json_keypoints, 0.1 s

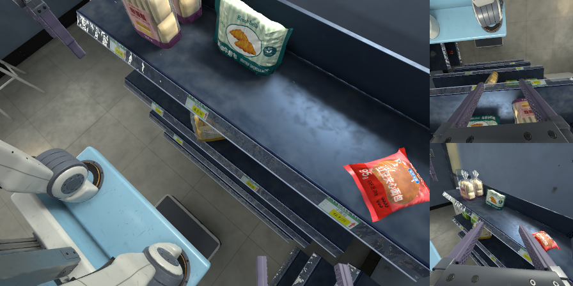R 492 -341 1585, 76 54 -35, 59 -80 4, 80. L 529 222 1574, 0 0 -100, 0 100 0, 80. Camera 478 -247 1884, 23 28 -93, 65 -76 -7
{"right": {"points": [400.4, -406.3, 1627.4, 462.4, -300.9, 1583.3, 521.6, -381.4, 1587.4]}, "left": {"points": [529.0, 221.5, 1694.2, 529.1, 271.5, 1574.2, 529.0, 171.5, 1574.2]}}

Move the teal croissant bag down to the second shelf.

{}
